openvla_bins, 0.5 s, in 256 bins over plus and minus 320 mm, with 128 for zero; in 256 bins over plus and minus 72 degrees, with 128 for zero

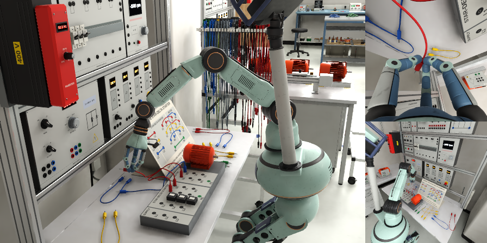R -213 197 1541, -23 97 3, 5 4 -100, 4, tips 0 -18 146, 4 -1 146, -6 3 148. Base. Camera 881, -3 -93 -36

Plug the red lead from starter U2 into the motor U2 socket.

129 104 122 102 187 152 0 128 128 128 128 128 128 128 128 128 128 128 128
